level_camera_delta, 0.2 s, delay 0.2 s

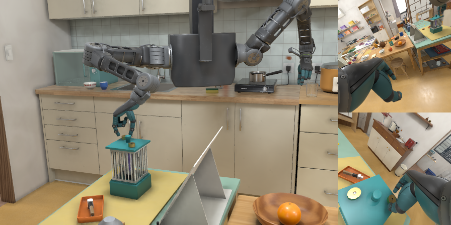R -192 402 1357, 0 100 1, -100 0 0, 19, tips 15 23 124, 16 71 126, 6 43 74, -10 40 66. L 707 313 1916, -17 98 1, 9 1 100, 23, tips 15 -20 124, 15 -73 125, 7 -43 74, -10 -40 66. Base. Camera 644, -1 23 97, 100 3 0

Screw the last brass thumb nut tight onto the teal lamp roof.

R499504500500391498499t500500500i500500500m500500500r500500500 L500500500500500500501t500500500i500500499m500500500r499500500
